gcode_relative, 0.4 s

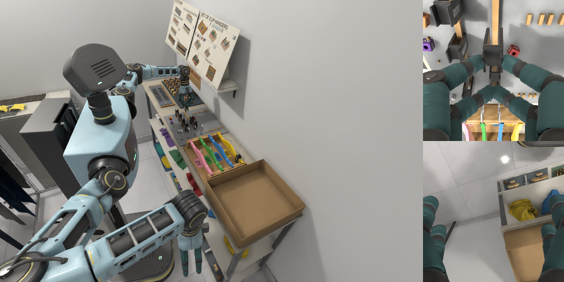R 290 -374 215, 0 0 -100, 0 100 0, 112, tips 19 -66 131, 19 66 131, -19 66 131, -19 -66 131. L 393 570 111, 7 -24 -97, 96 27 0, 13, tips 19 14 129, 19 -15 131, -19 -4 126, -19 5 126. Base. Camera 260 -618 874, 20 71 -67, 98 -20 7

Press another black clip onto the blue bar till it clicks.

T1 G91 G1 X0.0 Y-0.3 Z-0.1
T2 G91 G1 X16.3 Y-89.8 Z22.1 A-0.3 B-0.1 C0.1 S0.0
